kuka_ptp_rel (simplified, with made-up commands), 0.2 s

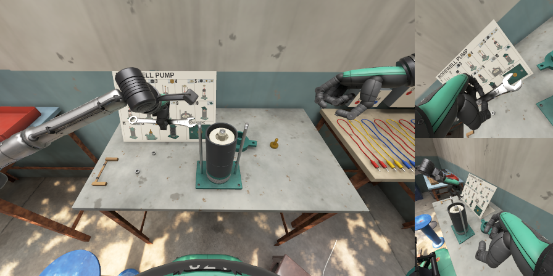R joints 24 64 3 104 109 -89 -1, 404 -289 312, -31 45 -84, 82 57 1, 11, tips 18 28 106, 18 65 108, 7 43 74, -10 40 66, -22 40 59. L joints 60 47 -60 121 35 -91 63, 485 135 207, 6 6 -100, -100 -5 -7, 4, tips 17 -33 107, 19 -59 107, 6 -45 63, -11 -43 56, -22 -42 51. Torso joints 339. Base. Head 0 45. Camera 99 0 556, 68 0 -74, 0 -100 0

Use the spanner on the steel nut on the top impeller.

R: PTP_REL {A1 -0.29, A2 -0.05, A3 0.08, A4 -0.04, A5 -0.06, A6 0.08, A7 -0.18}
R: GRIP(10.7)
L: PTP_REL {A1 -1.59, A2 0.54, A3 -1.06, A4 -2.01, A5 -3.20, A6 -1.63, A7 5.85}
L: GRIP(0.0)
SET_torso({t1 1.3})
